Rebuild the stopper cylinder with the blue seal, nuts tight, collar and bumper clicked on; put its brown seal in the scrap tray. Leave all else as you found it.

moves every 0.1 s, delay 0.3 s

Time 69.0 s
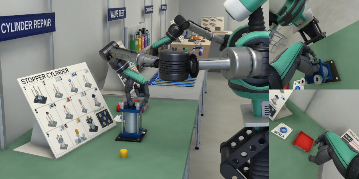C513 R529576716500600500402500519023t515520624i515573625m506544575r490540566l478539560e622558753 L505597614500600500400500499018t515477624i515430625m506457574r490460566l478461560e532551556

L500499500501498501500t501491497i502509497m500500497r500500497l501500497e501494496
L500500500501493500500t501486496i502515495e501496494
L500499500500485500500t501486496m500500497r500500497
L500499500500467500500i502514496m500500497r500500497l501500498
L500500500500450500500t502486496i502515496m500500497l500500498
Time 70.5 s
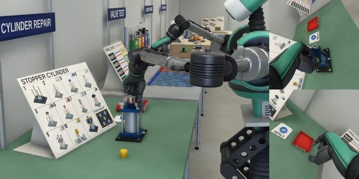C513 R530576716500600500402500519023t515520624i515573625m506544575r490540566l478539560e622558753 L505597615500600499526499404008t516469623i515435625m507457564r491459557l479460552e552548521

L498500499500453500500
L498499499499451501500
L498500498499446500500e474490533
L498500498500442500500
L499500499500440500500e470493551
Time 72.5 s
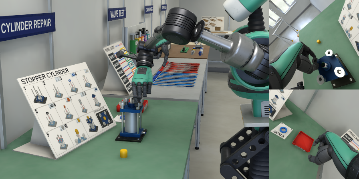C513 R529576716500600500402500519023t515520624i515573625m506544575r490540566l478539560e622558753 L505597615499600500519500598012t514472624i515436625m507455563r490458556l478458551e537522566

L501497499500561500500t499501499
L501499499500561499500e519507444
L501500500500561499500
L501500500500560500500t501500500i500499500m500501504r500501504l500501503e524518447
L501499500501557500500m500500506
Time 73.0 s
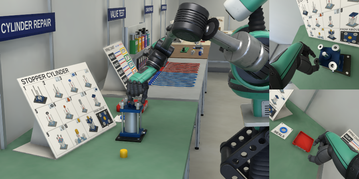C513 R529576716500600500402500519023t515520624i515573625m506544575r490540566l478539560e622558753 L505595614500600500592500538016t513476624i515433625m507455563r490458556l478458551e543518548

L501499500501551500500i500499500m500500506r500501507l501502506
L500500501501544500500i500499500m500499504l500501503e513514478
L499500501501541500500m500500502r500500504l500500503
L499499501502541500500t501500500m500500502l500500502e501523490
L499499501502541500500m500500502r500500502e495528495
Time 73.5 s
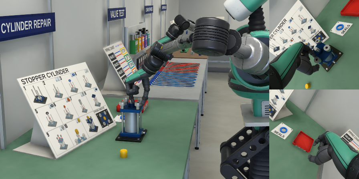C513 R529576715500600500402500519023t515520624i515573625m506544575r490540566l478539560e622558753 L505595614500600499586499448017t514476624i515432625m507455568r490459560l478459554e554527524

L500500500501541499500l501501502
L500500500500544499500m499500502
L500499502501547499500r500500501
L500500502501551499500
L500500502500556500500m500501501e472506538
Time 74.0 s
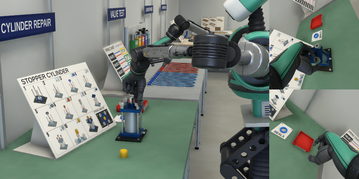C513 R529576715500600500402500519023t515520624i515573625m506544575r490540566l478539560e622558753 L505595614500600499519499402017t515476624i515431625m507455572r490459565l479460559e553536521

L500501502500560500500
L501501502500561500500m500501501
L501504501499561499500e478502553
L500504501499560500500e483500551
L500503501499545500500e490500537
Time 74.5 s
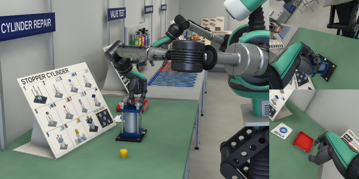C513 R529575716500600500402500519023t515520624i515573625m506544575r490540566l478539560e622557753 L505595615499600500435499424017t515476624i515431625m506456573r490460566l479461559e540541537

L500501501499521500500
hold
hold
Lt500501500i499499500
L500500500499499500500t500495500i499504500
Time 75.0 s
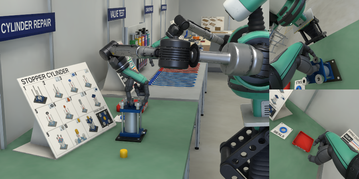C513 R529576716500600500402500519023t515520624i515573625m506544575r490540566l478539560e622558753 L505597616500600501400500499017t515476624i516431625m506457574r490460566l479461559e533543557

L500500500499497500500t500491500
L500500500500493500500i500504500
L500500499500485500500t500497500i500505500
L501500499500467500500i501504499e508499472
L501500499500450501500t502492497i502510497m500500498r500500498l500500498
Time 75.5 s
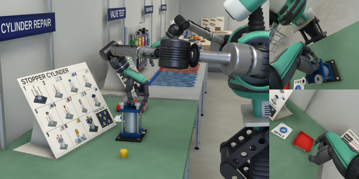C513 R529576716500600500402500519023t515520624i515573625m506544575r490540566l478539560e622558753 L505597615500600500400500496011t515471624i515433625m506457574r490460566l479461559e533543557

L500499498501442500500t503485495i502515495m500500497r500500497e519498450
L500499497501439500500t504483495l501500497
L500499497501439500500m500500497r500500497e530495449
L501499498501440500500i503515496m500500497r500500497l501499498
L501499498501446500500t505485496m500500497l500500498e527490466
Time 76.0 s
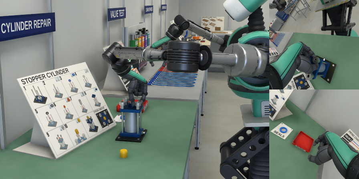C513 R529576716500600500402500519023t515520624i515573625m506544575r490540566l478539560e622558753 L505597615500600499431499428009t513470624i515436625m506457572r490460564l479461557e538542541

L501499499501452501500m500500497r500500497l500500498e523483478
L501499499501455501500
L502499499501457501500i501516495m500500497r500500497l500499498
L502499500501459500500e507491496
L501500500500458500500m500500497r499499498l500499498e499501500
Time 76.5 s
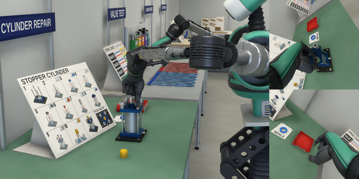C513 R529576716500600500402500519023t515520624i515573625m506544575r490540566l478539560e622558753 L504597615500600499524499403008t514469624i516436625m506456567r491460560l479460554e552537522

L501499500500455501500
L501499501500452501500
L500500501500448501500m500499499r500499499l500499499
L500499502500443500500
L500499502499440500500e471484553
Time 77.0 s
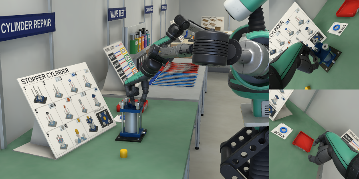C513 R529575715500600500402500519023t515520624i515573625m506544575r490540566l478539560e622558753 L505597614501600500581500442008t515469624i515436625m506456564r490459557l479459552e554534521

L499499502499439501500r500498499
L499499502499439501500e477495558
L500499503499439500500e484492555
L500500502499439500500e492484555
L499500502499441500500t505484495i502514495e499480550
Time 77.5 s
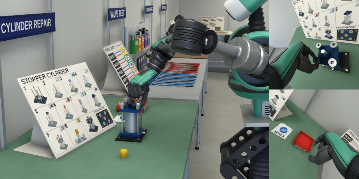C513 R530576716500600500402500519023t515520624i515573625m506544575r490540566l478539560e622558753 L505597614500600501586499550009t514470624i515437625m506455563r490457556l478458551e541528542

L499499502499459500500e502485533
L499499501499483500500
hold
hold
L498499500500506500500t504487496i502513496
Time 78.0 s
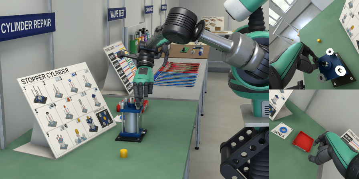C513 R530576716500600500402500519023t515520624i515573625m506544575r490540566l478539560e622558753 L506597615500600500512500599008t514469624i515436625m506455563r490457556l478458551e537522566

L498498500500515500500t502495499i501505499
L497496499500534500500t499500500i500499500e507489483
L497495499500551501500t499501500i500499500e511486469
L497494499500559501500t499501500i500499500e514488460
L499496498500560500500t500501500i500498500e516495451
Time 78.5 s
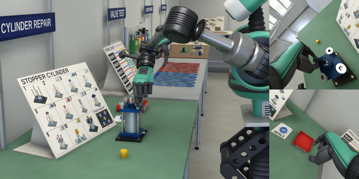C513 R530576716500600500402500519023t515520624i515573625m506544575r490540566l478539560e622558753 L506597615500600500527500596009t515470624i515435625m506455563r490457556l478458551e537521565

L500498498499561500500t500501499e518504446
L500499498500561501500
L499499499500559500500e523517445
L499499499500556500500
L500499500501551501500t500501500m500501503r500501502l500501501
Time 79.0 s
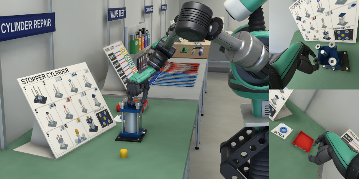C513 R530576716500600500402500519023t515520624i515573625m506544575r490540566l478539560e622558753 L505595615501600500598500521015t515474624i515432625m506455563r490457556l478458551e545517544

L500500499501545501500m500501505e514516477
L500500500501541500500t500501501i500499500m500501507r500502506l501502505
L499499501501540500500t500501501m500502504r500501504l501501504e501524489
L499499500501540500500m500500505e495533493
L499500499500541500500m500499504r500502503l500500502
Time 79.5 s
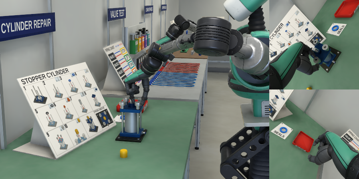C513 R529576716500600500402500519023t515520624i515573625m506544575r490540566l478539560e622558753 L505595615500600499574500433015t515474624i515432625m506457566r490458558l478459552e555526523

L500501499500543499500r500502503
L500500501500546499500r500501503l500500502
L500500502500550499500m500500502r500500502l500500502
L500499502500555500500e473506535
L500500501500559500500r500500502
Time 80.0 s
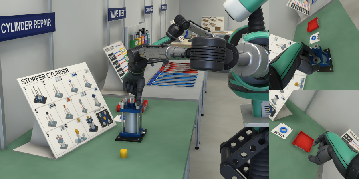C513 R529575715500600500402500519023t515520624i515573625m506544575r490540566l478539560e622558753 L505595614500600499507499400016t515475624i515431625m506457573r490460564l478460557e552538522

L501501501500561499500l500500501
L501504501499561499500e476504553
L501504501499561500500e481499553
L500503501499551500500l501501501e488498543
L500502501498528500500
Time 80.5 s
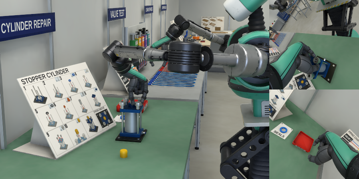C513 R529576716500600500402500519023t515520624i515573625m506544575r490540566l478539560e622558753 L505595615499600501417500444016t515475624i515431625m506457574r490460566l478460559e538543540

L500501500498509500500
hold
hold
hold
L500499500500499501500t500498500i500501500
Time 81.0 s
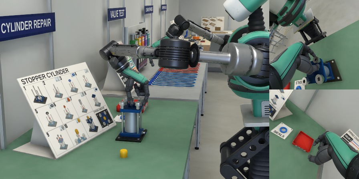C513 R529576716500600500402500519023t515520624i515573625m506544575r490540566l478539560e622558753 L505597616500600501400500500016t515475624i515431625m506457574r490460567l479461560e533543557

L500499500500497501500t500495500i500505500
L500500499500493500500t500495500
L501500499500485500500t500495500i500505500
L500500499500467500500t501500500i500501500
L500500499500450500500t502493498i501506498m500500499r500499499l500500499e513499459
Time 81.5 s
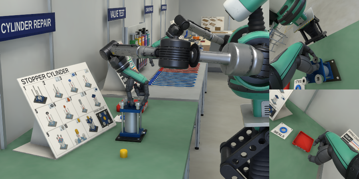C513 R529576716500600500402500519023t515520624i515573625m506544575r490540566l478539560e622558753 L505597615499600500400499496012t515472624i515433625m506457574r490460567l479461560e533542557

L500500498501442500500t503487496i502512496m500500497r500500497l500500497
L500499498501439500500t503482494i503517494l501500497e525496448
L500499498501439500500i502516495m500500497r500500497
L500498498501440500500t503484495m500500497r500500497l501499497e530492457
L501498498502446500500m500500497r500500497
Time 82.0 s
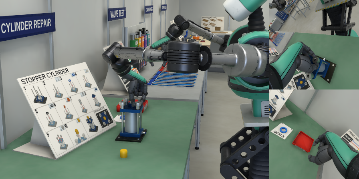C513 R529576716500600500402500519023t515520624i515573625m506544575r490540566l478539560e622558753 L505597615499600499431499428009t514470624i516436625m506457573r490460565l479461558e538543541

L501498499502452501500m500500497r500500497l500500498e524484477
L500499499501455501500i503517495m500500497r500500497l500500498
L500498499500457501500
L501498500500459500500m500500497r500499497l500499498e506493496
L501499500500458500500e499502500
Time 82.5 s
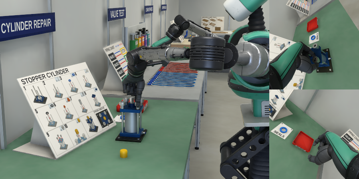C513 R529576716500600500402500519023t515520624i515573625m506544575r490540566l478539560e622558753 L505597615500600500524500403008t514469624i515435625m507457568r491460560l479461554e552538522

L500499499500455501500
L500499500500452501500t504485495m500499498r499499499l500499499
L500499500500448501500
L500499501499443501500
L500499501499440500500i502516495m500499499r500499499l500499499e471484553
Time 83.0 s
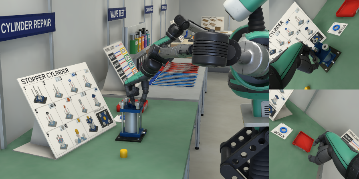C513 R529575716500600500402500519023t515520624i515573625m506544575r490540566l478539560e622558753 L505597614501600500581499442008t514469624i516436625m507457565r491459557l479460552e554535521

L500499502499439500500
L500498502499439500500e477495557
L500499502499440500500e485490554
L501499502499440500500e494479554
L500499501499441500500e500478550
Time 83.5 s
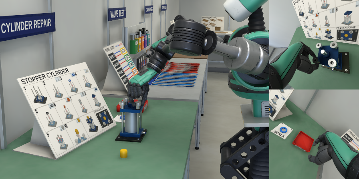C513 R529576716500600500402500519023t515520624i515573625m506544575r490540566l478539560e622558753 L505597614500600501586499551010t514470624i516437625m507455563r490458556l478458551e541529542

L500498502499459500500
Le501495513
L499499500500497499500
hold
Lt504486496i501513495r500499500
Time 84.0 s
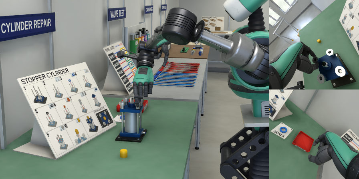C513 R529576716500600500402500519023t515520624i515573625m506544575r490540566l478539560e622558753 L506597615499600500512500599009t514470624i516436625m507455563r490458556l478458551e537522566

L499498500500505500500t502494499i501506499
L499498500500512500500t500501500i501500500r500501500
L499496500500529500500i501499500r500501500
L499495499500548500500t500501500i500498500e510487471
L500495499500558500500t500502500i500498500e513489459
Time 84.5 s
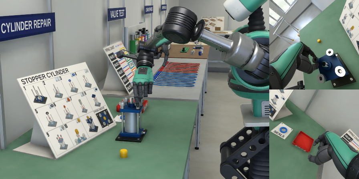C513 R529576716500600500402500519023t515520624i515573625m506544575r490540566l478539560e622558753 L505597615500600500517500599010t514471624i515435626m507455563r490457556l478458551e537521567

L500497498500560500500t500502500i500497500e516494451
L500498498500561500500i500498500
L500499498500561500500e522509443
L500500499500559500500m500501502r500500502l500501501
L500500499500556500500m500501505l500502504
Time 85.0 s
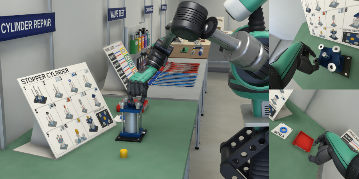C513 R530576716500600500402500519023t515520624i515573625m506544575r490540566l478539560e622558753 L505595615500600500589500546016t514474624i516432626m507455563r490458556l478458551e542517551

L500500499500551500500i499500500m500502507r500501506l500501503e519520464
L500500500501545500500m500501507r500501504l501501505
L499500500501542500500m500500506l500500503
L499500500501541500500t501501500m500500502r500500502l500500503
L500500500501540500500m499500502l500500502e497525494
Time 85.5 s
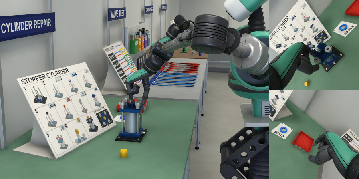C513 R529576716500600500402500519023t515520624i515573625m506544575r490540566l478539560e622558753 L505595614500600499586499448015t514474624i516432626m507457568r490459560l478460554e553525525

L500500500501540499500m499500502r500500502
L500501500500542499500r500500502l500500501
L500500501500546499500l500500501
L500500501500549499500r500500502e478510523
L500500502500554499500l501501501
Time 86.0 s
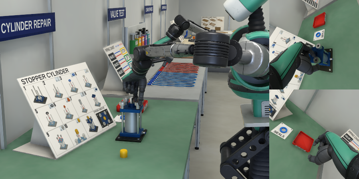C513 R529576716500600500402500519023t515520624i515573625m506544575r490540566l478539560e622558753 L505595614499600499527500404016t515475624i515431626m506457573r490460563l478460558e554535520

L500500502500558499500l501501501e471507542
L501502502500560499500
L501503501500561499500e475503553
L501505501499561500500
L501504501499555500500e486499547
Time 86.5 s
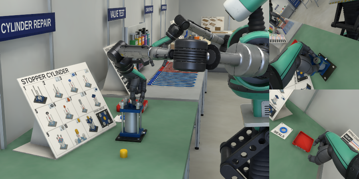C513 R529576716500600500402500519023t515520624i515573625m506544575r490540566l478539560e622558753 L505595615499600500444499417016t515475624i515431626m506457574r490460566l479461559e542541534

L501503501498533500500e492499530
L500500500498512500500
hold
hold
hold
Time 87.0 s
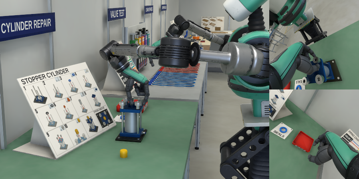C513 R529576716500600500402500519023t515520624i515573625m506544575r490540566l478539560e622558753 L505597616500600501400500499016t515475624i515431626m506457574r490460566l479461560e533542557

L500500500i500501500
L500500500500499500500t500496500i500506500
L500500500500497500500
L500500499500492500500t500496500i500506499
L500500499500485500500t500496500i500501499
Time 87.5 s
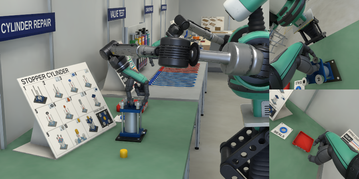C513 R529576716500600500402500519023t515520624i515573625m506544575r490540566l478539560e622558753 L505597615500600500400500500016t515475624i515432626m506457574r490460566l479461560e533542557

L500500499500468500500t500499500i500505499e507499474
L500499499500450500500t501493498i501510498m500500499r500500499l500500499
L500499498501441500500t502487496i502516496m500500497r500500497l500500497e520499448
L499499498501439501500t503483495i503518494
L499499498501439500500m500500497r500500497l501500497e529493451
